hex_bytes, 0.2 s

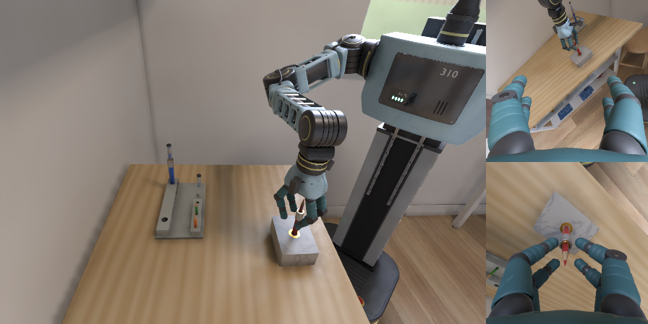R 156 428 429, -2 100 -1, 69 0 -72, 23, tips 19 -20 131, 19 20 131, -19 19 131, -19 -19 131. L 475 231 311, -81 57 16, 46 43 78, 112, tips 19 66 131, 19 -66 131, -19 -66 131, -19 66 131. Base. Camera 551, 4 56 83, 100 -8 0

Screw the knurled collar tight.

81684D7FB7E580C2DCCB6800800800800800800800800800800800800800800800800800800000800800800800800800800800800800800800800800800
